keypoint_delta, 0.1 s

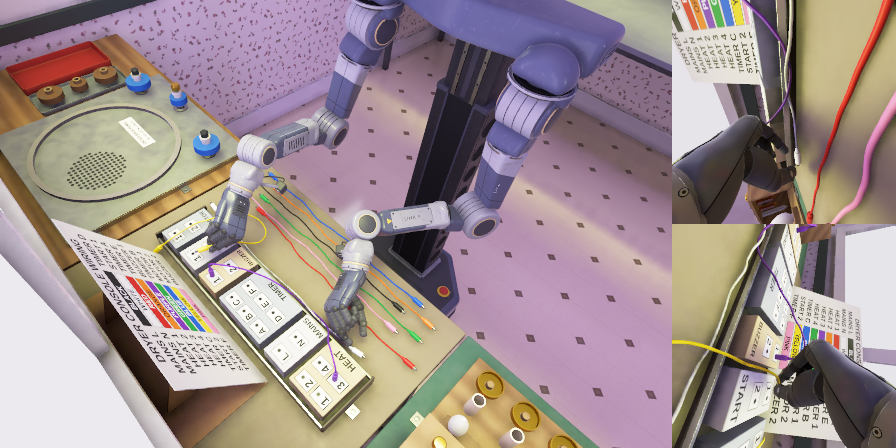R -229 837 596, -67 72 -19, 28 0 -96, 0, tips 14 37 125, 17 54 126, 7 44 67, -10 42 59, -21 41 54. L 99 888 407, 44 57 -69, 83 3 55, 11, tips 15 -29 125, 15 -65 126, 7 -44 75, -10 -40 66, -21 -39 59. Base. Camera 920, 5 78 63, 100 -7 0

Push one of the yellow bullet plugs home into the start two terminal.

R487485493523521519520520518t501509498i501492498m500500501r500499500l500500500 L500500500504500503496500498t500500500i500500500m500500500r500500500l501500500 B500500500
